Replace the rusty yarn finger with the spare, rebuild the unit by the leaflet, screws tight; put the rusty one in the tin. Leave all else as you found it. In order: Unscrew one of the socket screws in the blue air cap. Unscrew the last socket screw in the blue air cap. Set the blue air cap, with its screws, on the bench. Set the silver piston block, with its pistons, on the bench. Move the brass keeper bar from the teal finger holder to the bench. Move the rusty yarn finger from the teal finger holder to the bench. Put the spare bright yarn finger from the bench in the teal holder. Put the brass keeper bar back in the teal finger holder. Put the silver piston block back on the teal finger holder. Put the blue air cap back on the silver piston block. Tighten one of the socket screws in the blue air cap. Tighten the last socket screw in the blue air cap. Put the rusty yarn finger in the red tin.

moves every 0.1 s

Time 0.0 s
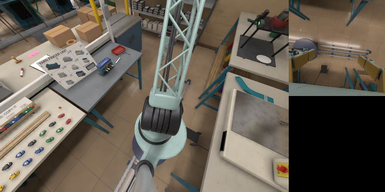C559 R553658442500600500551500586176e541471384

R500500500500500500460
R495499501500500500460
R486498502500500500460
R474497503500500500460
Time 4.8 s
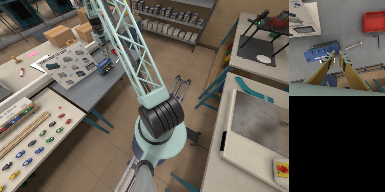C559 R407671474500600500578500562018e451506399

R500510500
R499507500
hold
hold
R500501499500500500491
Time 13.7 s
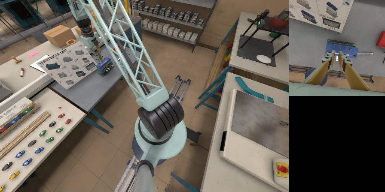C559 R393665452500600501555499584018e443497385

R488504475499528500500
R490508478499523500500
R491510483499517501500
R495513490499509501500
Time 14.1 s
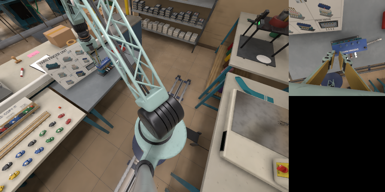C559 R389669443500600501578500562018e439496381

R498513497
R500510500
R500507500
hold
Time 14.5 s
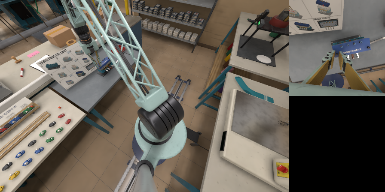C559 R388672443500600500579500562018e438499383

R500501500
hold
hold
R500501500500500500482
hold
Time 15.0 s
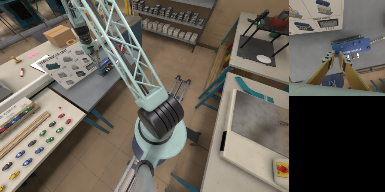C559 R388673443500600500579500562018e438499383

hold
R500500500500497500500
R500500500500484500500
R500500500500470500500
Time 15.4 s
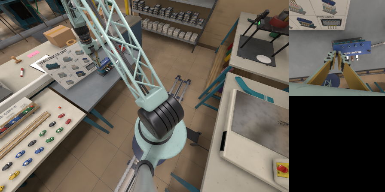C559 R388673443500600500567500574008e438499383

R500500500500463500500
R500501500500462500500
R500501500500463500500
R500501500501463499500
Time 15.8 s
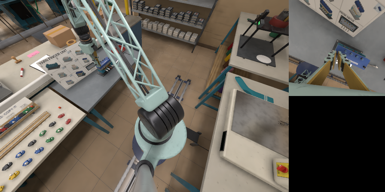C559 R388673443500600499516501599008e438499383

R500501500501463500500
R500501500500465500510
R500501500499479500505
R500501500500493500500
